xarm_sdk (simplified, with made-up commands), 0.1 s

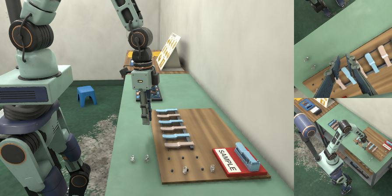R 430 -110 82, 6 -2 -100, 30 95 0, 21. Base. Camera 394 -793 435, 5 93 -38, 100 -5 0
arm.set_servo_cartesian([430.0, -109.8, 82.1, -179.9, 3.9, 162.3])
arm.set_gripper_position(132)
base.move(0.0, 0.0, 0.0)

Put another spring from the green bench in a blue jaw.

arm.set_servo_cartesian([426.1, -162.6, 82.1, -179.6, 4.5, 160.3])
base.move(0.0, 0.1, 0.0)
